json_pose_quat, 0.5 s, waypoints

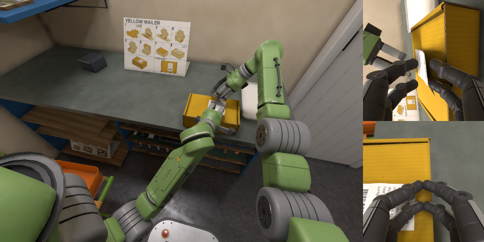R 672 -7 904, 1 56 -83, 100 0 1, 0, tips 18 -7 146, 18 6 146, -18 6 144, -18 -7 145. L 545 -18 914, 88 -20 -43, -42 10 -90, 16, tips 19 16 147, 18 -16 147, -18 -16 146, -18 17 147. Base. Head 14 50. Camera 105 18 1363, 63 15 -77, 24 -97 0
{"right": {"position": [0.672, -0.007, 0.904], "rotation": [0.204, -0.674, -0.679, -0.209], "gripper": 0.000, "thumb": [0.018, -0.007, 0.146], "index": [0.018, 0.006, 0.146], "middle": [-0.018, 0.006, 0.144], "ring": [-0.018, -0.007, 0.145]}, "left": {"position": [0.545, -0.018, 0.914], "rotation": [0.333, -0.527, 0.663, -0.415], "gripper": 0.016, "thumb": [0.019, 0.016, 0.147], "index": [0.018, -0.016, 0.147], "middle": [-0.018, -0.016, 0.146], "ring": [-0.018, 0.017, 0.147]}, "base": [0.000, 0.000, 0.000], "head": [0.243, 0.871]}

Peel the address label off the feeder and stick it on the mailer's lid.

{"right": {"position": [0.672, -0.007, 0.894], "rotation": [0.207, -0.674, -0.678, -0.206], "thumb": [0.018, -0.004, 0.145], "index": [0.018, 0.003, 0.145], "middle": [-0.018, 0.006, 0.145], "ring": [-0.018, -0.004, 0.145]}, "left": {"position": [0.548, -0.017, 0.912], "rotation": [0.333, -0.527, 0.663, -0.414], "middle": [-0.018, -0.016, 0.147]}, "head": [0.241, 0.870]}
